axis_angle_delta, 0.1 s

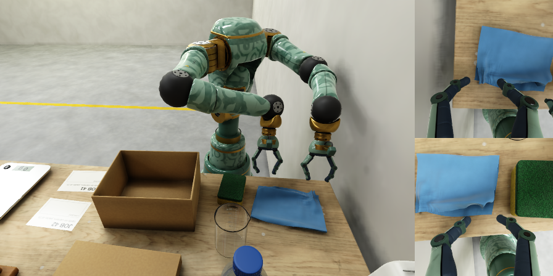R 393 -226 57, 31 -33 -89, -73 -68 0, 32, tips 0 -22 97, 0 21 97. L 504 -162 71, 29 -30 -91, -73 -68 0, 34, tips 0 22 96, 0 -22 96. Camera 681 -649 490, -66 51 -55, 62 78 -2

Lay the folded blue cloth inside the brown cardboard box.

right position: 1.2 -0.9 0.8; rotation: 0.73 0.68 -0.05 11.3; gripper: 3.2; thumb: 0.0 0.0 0.0; index: 0.0 0.0 0.0
left position: 0.1 0.1 3.7; rotation: 0.67 0.67 -0.31 1.8; gripper: 3.5; thumb: 0.0 0.0 0.0; index: 0.0 -0.1 0.0
